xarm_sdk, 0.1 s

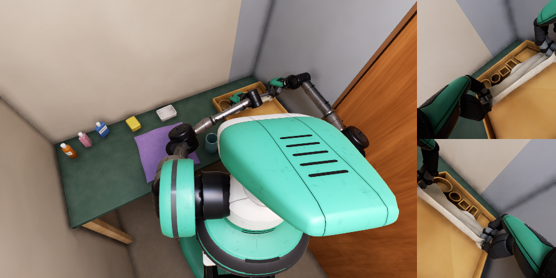R 644 -262 105, 4 -6 -100, 88 48 0, 0, tips 17 42 122, 24 57 125, 6 56 124, -11 43 56, -22 42 51. L 559 -78 104, 3 -6 -100, -94 -34 -1, 1, tips 16 -42 122, 24 -59 125, 6 -57 124, -10 -43 56, -22 -42 51. Base. Camera -134 162 940, 52 -7 -85, -6 -100 4
right.set_servo_cartesian([644.0, -261.9, 105.3, 179.9, 4.0, 118.5])
right.set_gripper_position(0)
right.move_thumb(16.6, 42.2, 122.4)
right.move_index(23.9, 57.4, 125.2)
right.move_middle(6.3, 55.9, 124.4)
right.move_ring(-10.5, 43.1, 55.8)
right.move_little(-22.0, 41.9, 50.9)
left.set_servo_cartesian([559.2, -78.0, 104.2, -179.3, -3.6, -70.2])
left.set_gripper_position(8)
left.move_thumb(16.3, -41.8, 121.9)
left.move_index(23.8, -58.6, 125.0)
left.move_middle(5.8, -56.7, 124.1)
left.move_ring(-10.0, -42.8, 55.8)
left.move_little(-22.0, -42.0, 51.0)
base.move(0.0, 0.0, 0.0)

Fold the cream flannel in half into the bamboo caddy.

right.set_servo_cartesian([614.0, -275.8, 82.2, 180.1, 3.8, 118.6])
right.move_thumb(16.3, 51.3, 119.1)
right.move_index(22.1, 50.7, 123.1)
right.move_middle(5.6, 51.4, 122.1)
right.move_ring(-10.7, 43.4, 55.6)
right.move_little(-21.6, 41.8, 51.2)
left.set_servo_cartesian([529.3, -90.9, 81.1, -179.6, -3.5, -70.2])
left.set_gripper_position(0)
left.move_thumb(16.3, -50.1, 118.9)
left.move_index(22.6, -52.1, 122.8)
left.move_middle(5.6, -52.1, 122.0)
left.move_ring(-10.2, -43.0, 55.4)
left.move_little(-21.2, -41.1, 50.9)
